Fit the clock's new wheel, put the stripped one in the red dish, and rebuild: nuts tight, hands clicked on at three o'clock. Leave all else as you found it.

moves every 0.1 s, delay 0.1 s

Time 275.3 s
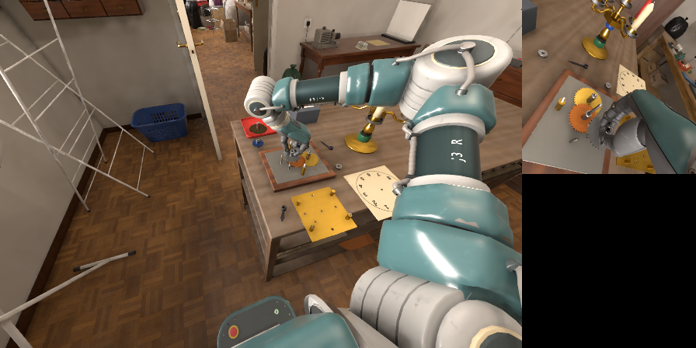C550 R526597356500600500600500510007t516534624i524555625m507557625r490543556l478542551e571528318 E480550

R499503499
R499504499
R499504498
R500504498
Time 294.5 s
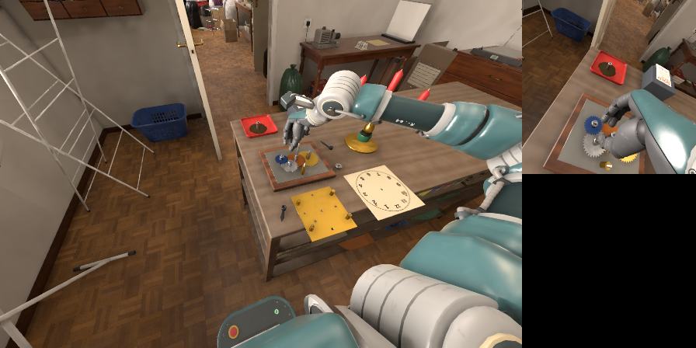C550 R524591356481597487484510598018t515531624i524563625m506564625r490540566l479539559e607544291 E480550

R518500481491511512500t500499500i501500500m501500500r501500500l501500500
R518500481490511511500i500501500m500501500
R518501481490511511500m500501501r500500501l500500501
R518502481490511512500
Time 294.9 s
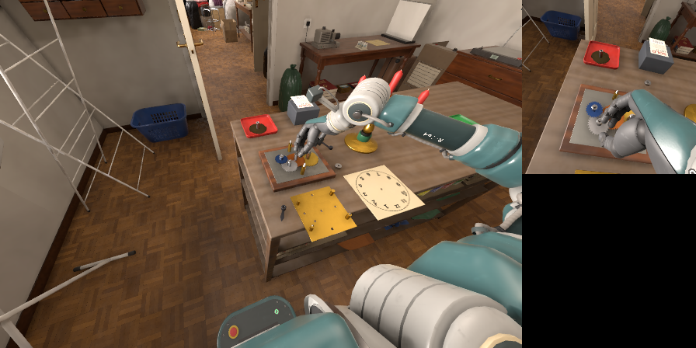C550 R532591348459589478499523597017t515531624i524563625m506563625r491540566l479539559e615553277 E480550

R519502481490511512500
R518503481490511512500
R518504481490511511500e507523467
R518505481490511511500
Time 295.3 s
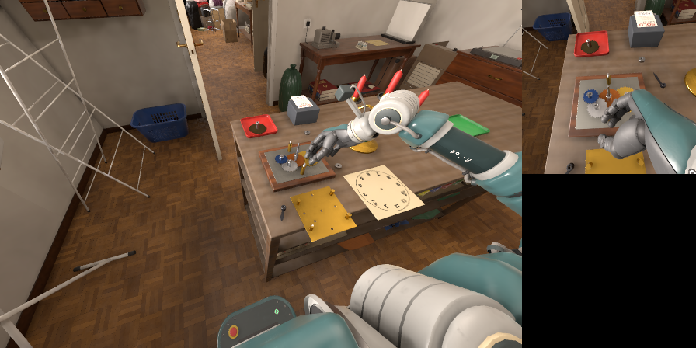C550 R539592341442578475508536593018t515530624i524563625m506563625r490540566l478539559e618559267 E480550

R517505481490511512500
R518506480490511512500
R518506480490511511500
R518506480491511511500
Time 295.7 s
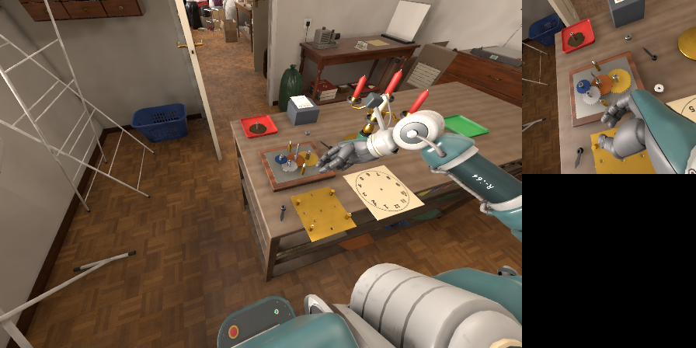C550 R546594333426562476515551585018t515530624i524563625m506563625r490540566l478539559e619568252 E480550

R517506481491511512500e495520466
R517507481490512512500e493520467
R517507481490511512500
R517506480490511511500
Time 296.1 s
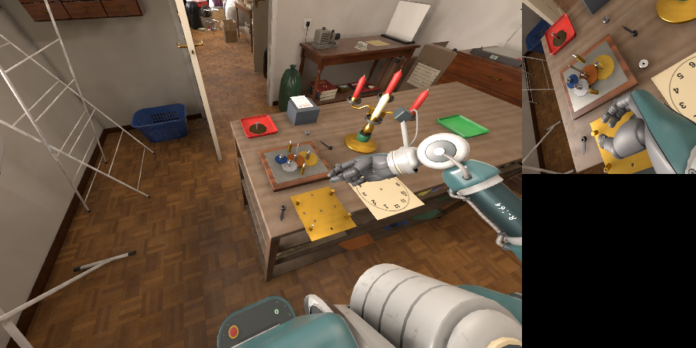C550 R553596325412545482519565574018t515530624i524563625m506563625r490540566l478539559e618576238 E480550

R517506480490511511500
R517507480490511512500
R517506481491511512500e488510470
R516506481491511512500e487510471
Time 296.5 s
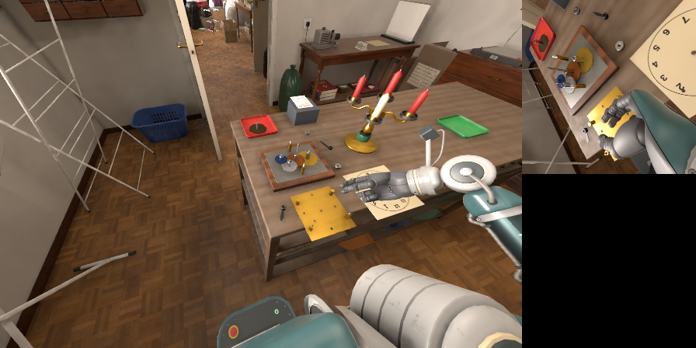C550 R560598317404527493517578560018t515530624i524563625m506563625r490540566l478539559e614580224 E480550

R515506480490511512500e490498471
R515507480490511512500e494483471
R516507480490511511500e496474473
R516506481490511511500e496473475
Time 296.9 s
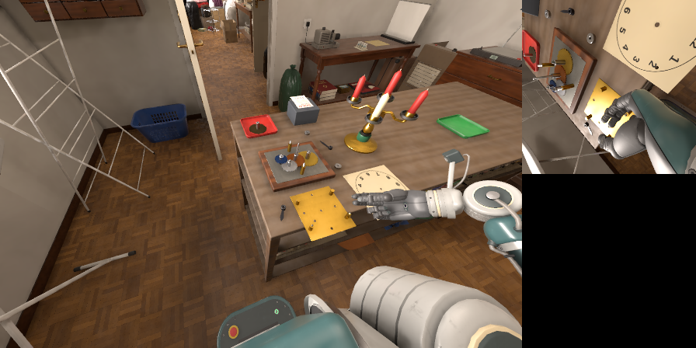C550 R567600310401509506511588546018t515530624i524563625m506563625r490540566l478539559e609579211 E480550

R516506481490511512500e496472478
R514508481490511512500e497470483
R513510483491511511500e497472486
R511513485490511511500e499474492
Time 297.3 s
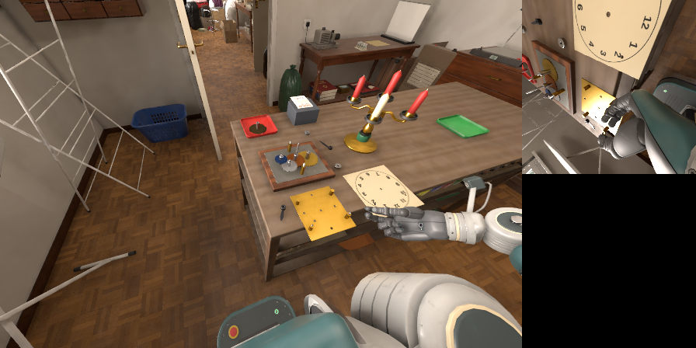C550 R574603302403494523502595532018t515530624i524563625m506563625r490540566l478539559e607567201 E480550

R509516487490511512500e501478498
R506520490490511512500e503481502
R504523492490511512500e505484506
R501525495492510510500e507488510
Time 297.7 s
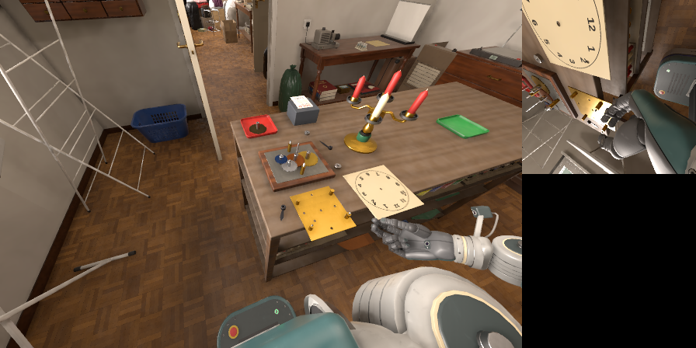C550 R579610296411481542487598517018t515530624i524563625m506563625r490540566l478539559e607555200 E480550

R499526498495506506500e508498513
R496526500e509504516
R495525503499501500500e510505519
R495519503e508502515
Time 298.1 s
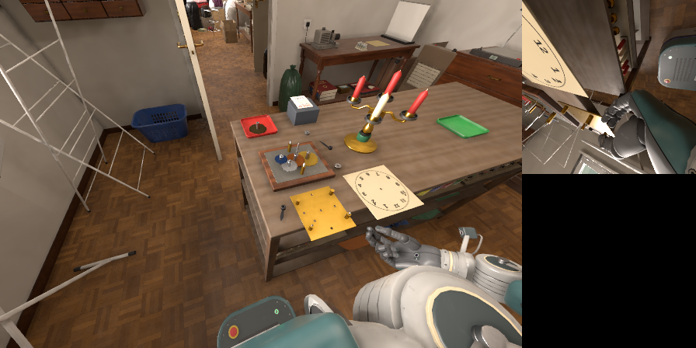C550 R580620296417477550480597513018t515530624i524563625m506563625r490540566l478539559e610555204 E480550

Re504501508
R498502500
hold
hold
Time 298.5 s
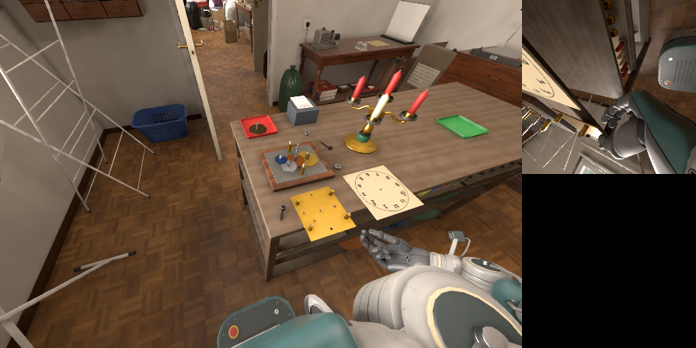C550 R579625296417477551481597512018t515530624i524563625m506563625r490540566l478539559e612556207 E480550

hold
hold
R498499502
R498500503
R499500502
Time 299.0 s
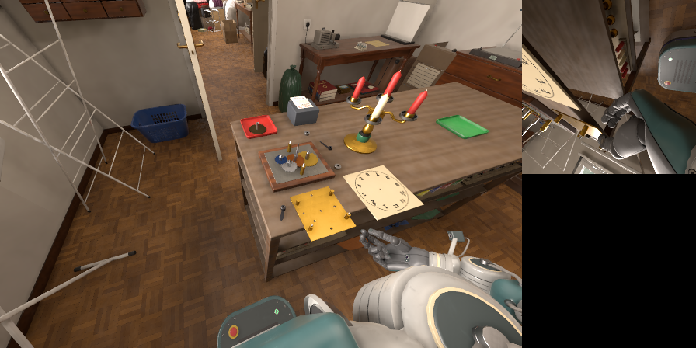C550 R579625297417477551481597512018t515530624i524563625m506563625r490540566l478539559e612556207 E480550

hold
hold
R490499504
R481498507499500500500
R479499509
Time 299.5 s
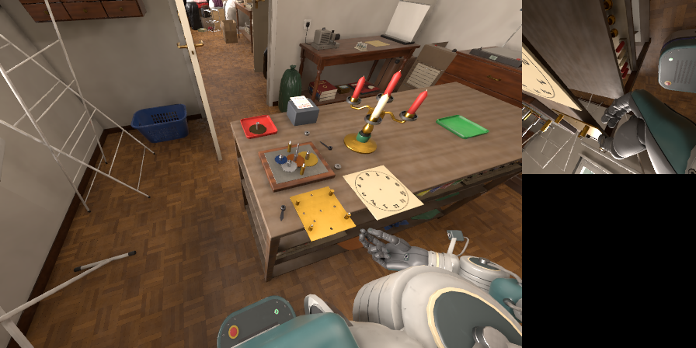C550 R576625298417477551481597512018t515530624i524563625m506563625r490540566l478539559e612556208 E480550

R482500509
R484500509
R484500509
R484500509
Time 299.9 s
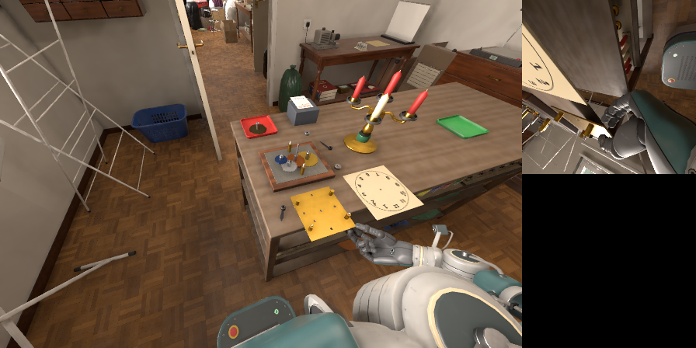C550 R570625301417477551481597512018t515530624i524563625m506563625r490540566l478539559e613557210 E480550

R485500509
R490499506
hold
hold
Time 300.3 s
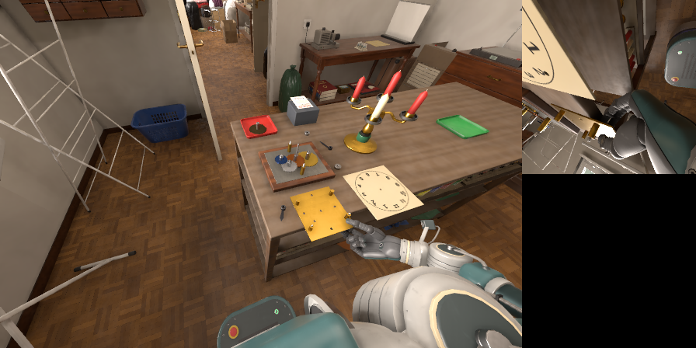C550 R564625304417477551481597512018t515530624i524563625m506563625r490540566l478539559e614558213 E480550

Rt500502500i500498500m500497500
Rt500505500i500496500m500495500
R499500500m500495500
Rt500504500i500496500m500495500
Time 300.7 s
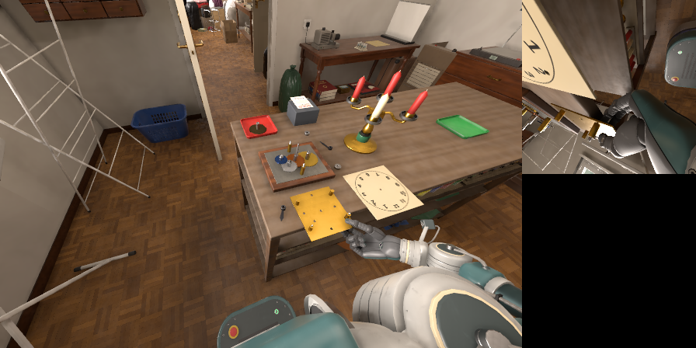C550 R565625304417477551481597512012t515533624i524560625m506560625r490540566l478539559e614558213 E480550

Rt500504500i500496500m500495500
Rt500504500i500496500m500497500
Rt500504500i500495500m500500499
Rt500504500i499500500
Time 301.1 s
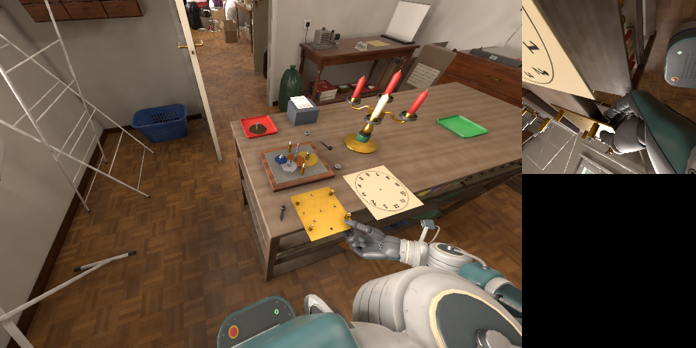C550 R565625304417478551481597511003t515539624i524556626m506557626r490540566l478539559e614558213 E480550

Rt500504500i500501500
Rt501508497i499494498m500495498
Rt503527487i497482493m499485493r500500498l501500498
Rt507542472i494474487m498477486r500500497
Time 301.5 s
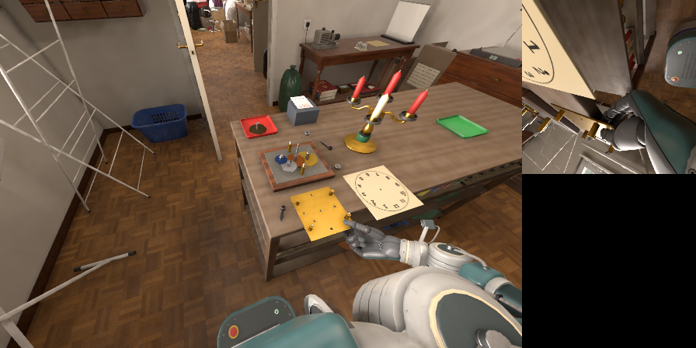C550 R565625304417478551481597512000t516542624i524555626m507556625r490540565l479539559e614558213 E480550

Rt508546465i493472484m498476484r500500497l501500497
Rt508546465i492473485m498476485r500500497
R499497500m498476485r500500497l500500498
R499494500r500500497l500500498
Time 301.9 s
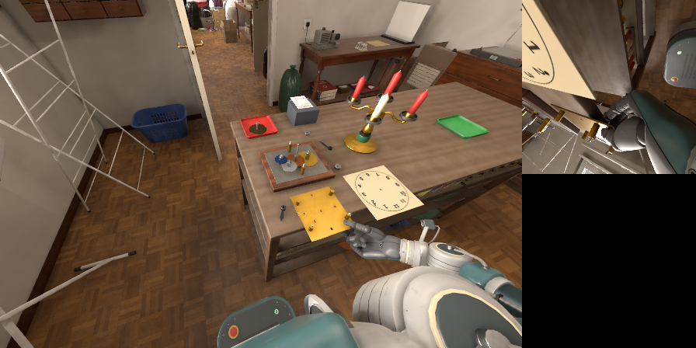C550 R565625304417478551481598511000t515543623i524554625m506555624r490540561l479540556e614557213 E480550

R499492500t508545466r500500497l500500498
R498492500
R498492500m498475484r500501497l500501498
R498491501
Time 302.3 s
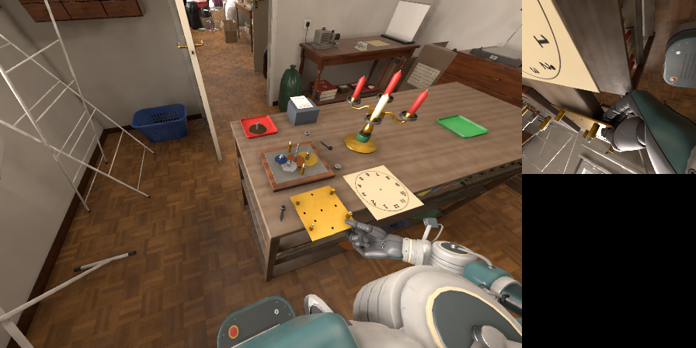C550 R565622304417479551482598511000t515543623i524554625m506555625r490540558l479540553e614555212 E480550

R498487500
R498482500r499501499l500501498
R499475500502499502500
R499470501
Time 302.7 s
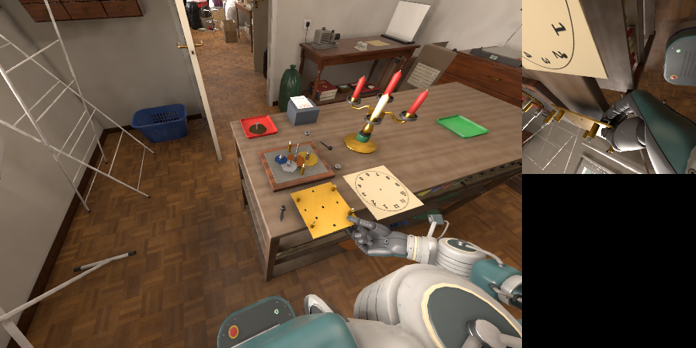C550 R565615304416479551482598511000t515543623i524554625m506555625r490542557l478541551e613550210 E480550

R497468503501500502500i493472484r500502499
R496468505
R496469509
R495471513
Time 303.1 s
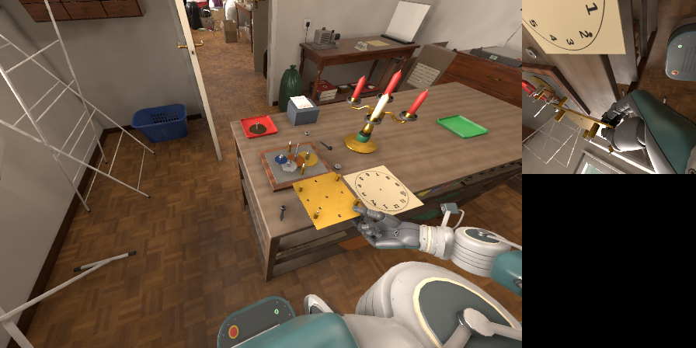C550 R564604306416478551481598511000t515543623i523554625m506555625r490543556l478541551e612544208 E480550

R494475514
R494479513
R495486508
hold
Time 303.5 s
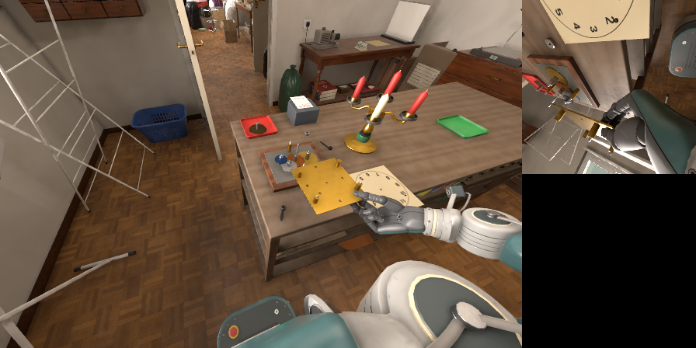C550 R562594311417478551481598511000t515543623i523554625m506555625r490543556l478541551e612540210 E480550

hold
hold
hold
R499499500
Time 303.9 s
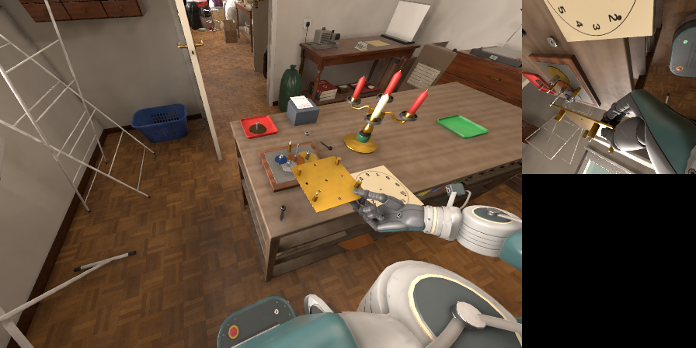C550 R562594311417478551481598511000t515543623i523554625m506555625r490543556l478541551e612540210 E480550

R499499499
hold
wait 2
B500499500
B502493499
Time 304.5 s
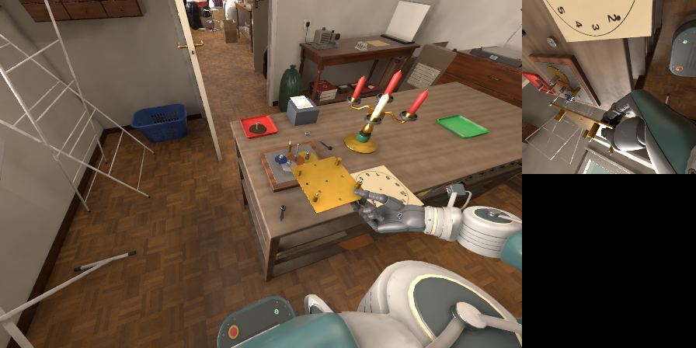C550 R562594311417478551481598511000t515543623i523554625m506555625r490543556l478541551e612540210 E480550

B504483497
B506474495
B507473494
R500500501 B505480496
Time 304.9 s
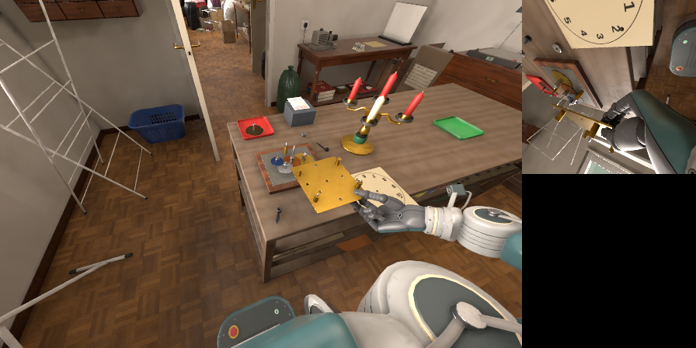C550 R563594311417478551481598511000t515543623i523554625m506555625r490543556l478541551e613540211 E480550

hold
hold
hold
hold
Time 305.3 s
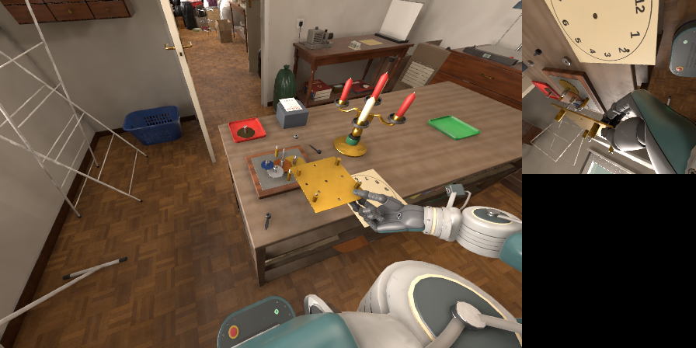C550 R561594311417478550481598511000t515543623i523554625m506555625r490543556l478541551e612540210 E480550

hold
hold
hold
hold
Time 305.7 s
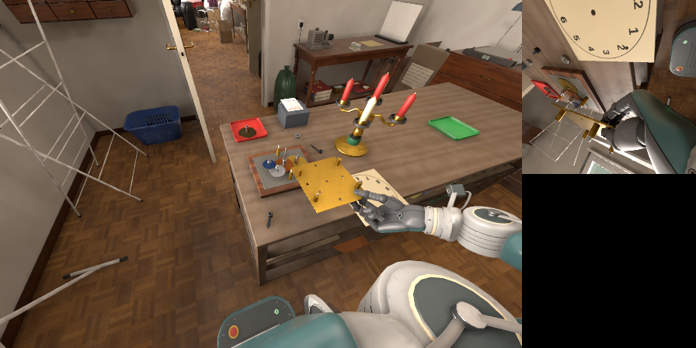C550 R562594311417478551481598511000t515543623i523554625m506555625r490543556l478541551e612540210 E480550

R488494514
R479490529501500502500
R471491541
R468494545501501502500
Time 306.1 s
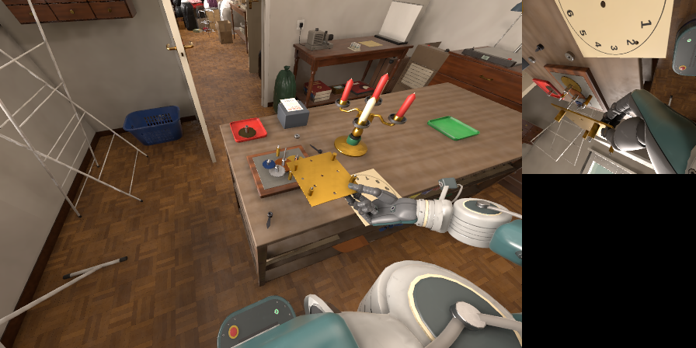C550 R557592319417477550480597511000t515543623i523554625m506555625r490543556l478541551e617541221 E480550

R467497546501501502500
R467498545501501502500
R469498542501501502500
R472499538
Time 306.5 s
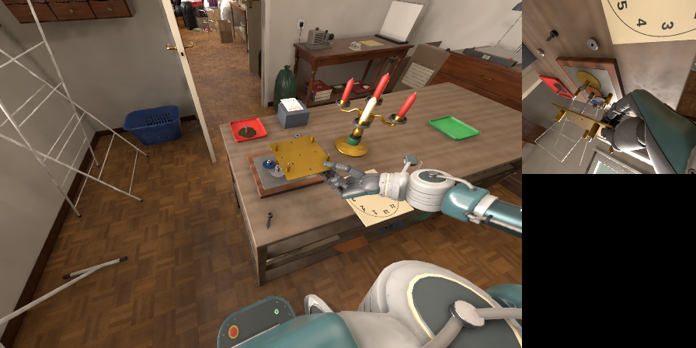C550 R545591336417476551479597512000t515543623i523555625m506555625r490543556l478541551e620544238 E480550

R481503526501500502500
R490506514
R497504504
R499500500501501501500
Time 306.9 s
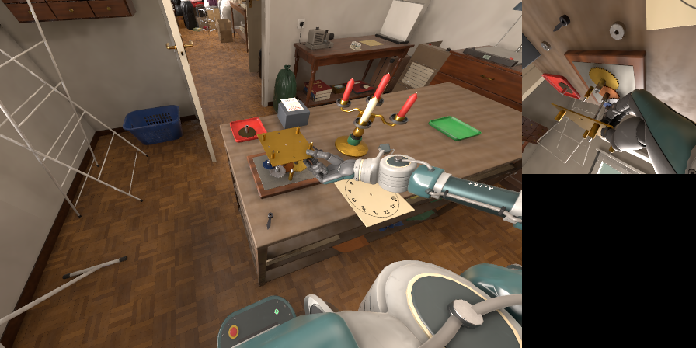C550 R537593347417475551478597512000t515543623i523554625m506555625r490543556l478541551e621548254 E480550

hold
Rt508545467
hold
hold
R499496498
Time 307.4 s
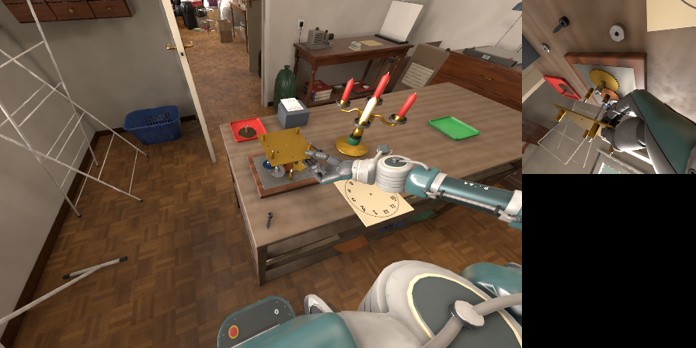C550 R537594348418475551478597512000t515543623i523554625m506555625r490543556l478541551e621548254 E480550

R498495498
hold
hold
hold
R500500499
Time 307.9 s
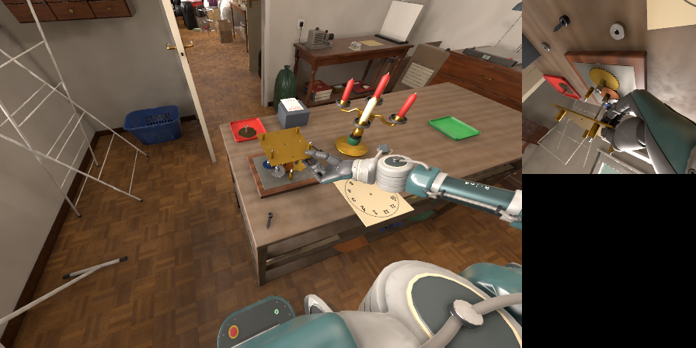C550 R537593348418475551478597512000t515543623i523554625m506555625r490543556l478541551e621548254 E480550

R501502499
R501503499501501501500
R500502499501501500500
R499501498
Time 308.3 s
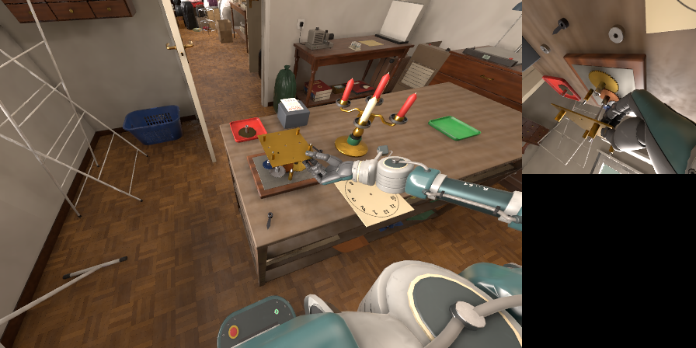C550 R537595348418475552478597512000t515543623i523554625m506555625r490543556l478541551e621549254 E480550

hold
R499499499
R499501499
R499502499
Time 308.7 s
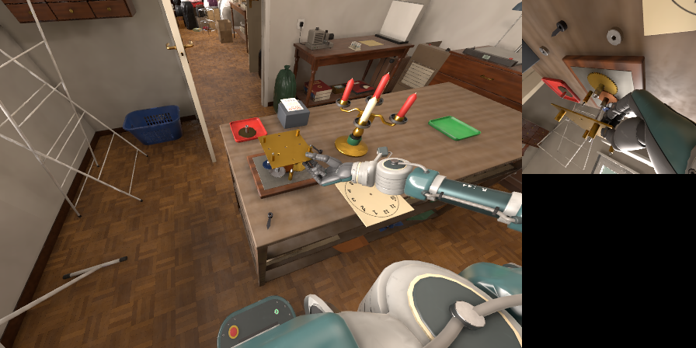C550 R537596348418476552479597512000t515543623i523554625m506555625r490543556l478541551e621549255 E480550

R499502499
R499502499
R499501499
R498500499
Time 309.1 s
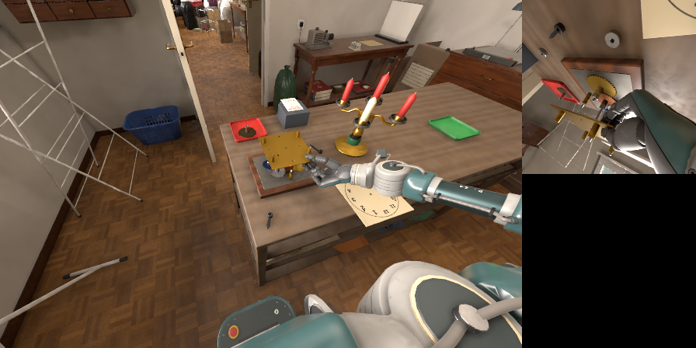C550 R537598348418476552479597512000t515543623i523554625m506555625r490543556l478541551e620550255 E480550

hold
hold
hold
R499503499
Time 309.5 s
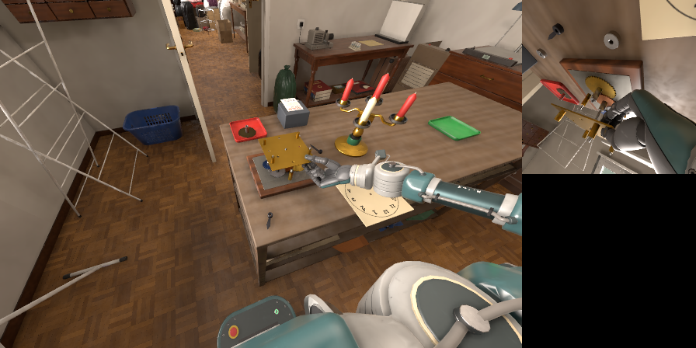C550 R537599348418476552479597512000t515543623i523554625m506555625r490543556l478541551e620550255 E480550

R499509499
R499512499
R499511499
R499506499
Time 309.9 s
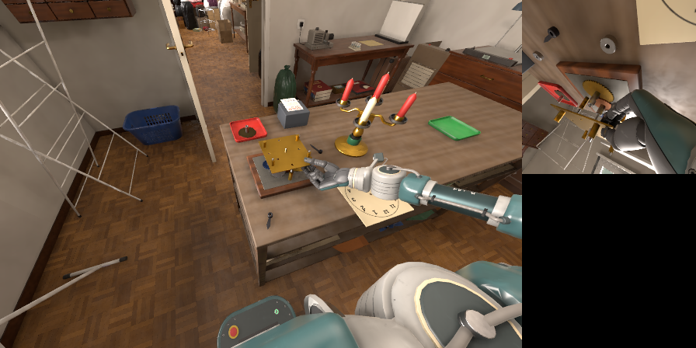C550 R537603348418476552479597512000t515543623i523554625m506555625r490543556l478541551e620553257 E480550

Rt507545468i493472484
hold
hold
R499498499500499502500
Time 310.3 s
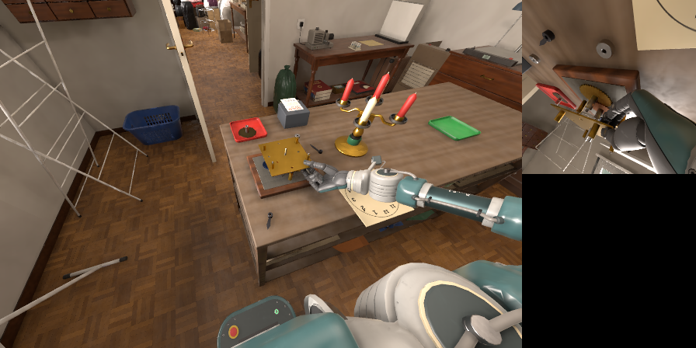C550 R538605348418476552479597512000t515543623i524554625m506555625r490543556l478541551e620553257 E480550

R499499500
hold
hold
R499499499
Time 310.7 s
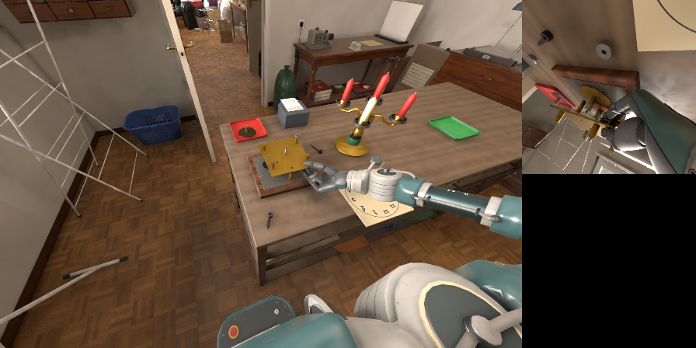C550 R538605348418476551478597511000t515543623i524554625m506555625r490543556l478541551e620553258 E480550

R499501499
R499502499
R499502499500500501500
R499502499500500498500
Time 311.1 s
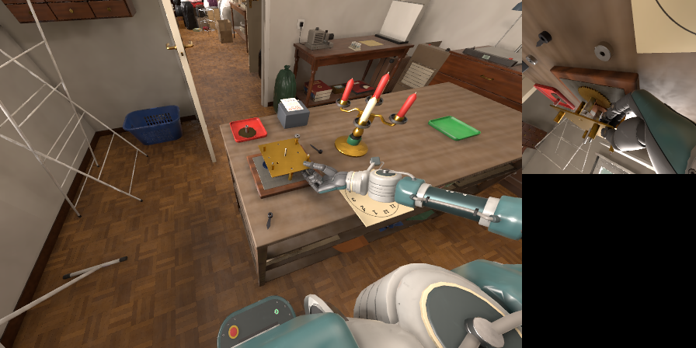C550 R538606348418476551478597511000t515543623i524554625m506555625r490543556l478541551e620554258 E480550

R499503499499500495500
R500503498496500491500
R500502498494500488500e497479507
R500501499493500487500e497479508
